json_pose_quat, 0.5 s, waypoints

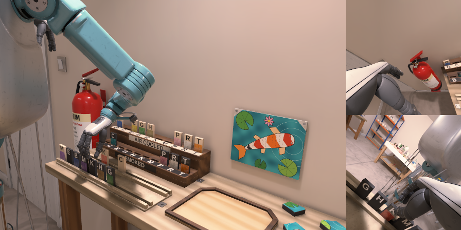R 209 -266 92, -17 12 -98, -80 56 21, 20, tips 15 29 125, 21 64 126, 4 65 126. L 409 -20 442, 0 0 -100, -100 0 0, 96, tips 15 12 123, 21 -106 124, 4 -106 125. Base. Camera -699 -619 489, 96 8 -26, 9 -100 3
{"right": {"position": [0.209, -0.266, 0.092], "rotation": [0.047, 0.461, -0.881, -0.093], "gripper": 0.020, "thumb": [0.015, 0.029, 0.125], "index": [0.021, 0.064, 0.126], "middle": [0.004, 0.065, 0.126]}, "left": {"position": [0.409, -0.020, 0.442], "rotation": [0.000, 0.707, -0.707, 0.000], "gripper": 0.096, "thumb": [0.015, 0.012, 0.123], "index": [0.021, -0.106, 0.124], "middle": [0.004, -0.106, 0.125]}, "base": [0.000, 0.000, 0.000]}

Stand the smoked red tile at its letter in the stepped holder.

{"right": {"position": [0.209, -0.265, 0.066], "rotation": [0.048, 0.465, -0.879, -0.093], "gripper": 0.005, "thumb": [0.015, 0.038, 0.124], "index": [0.021, 0.057, 0.125], "middle": [0.004, 0.056, 0.125]}}
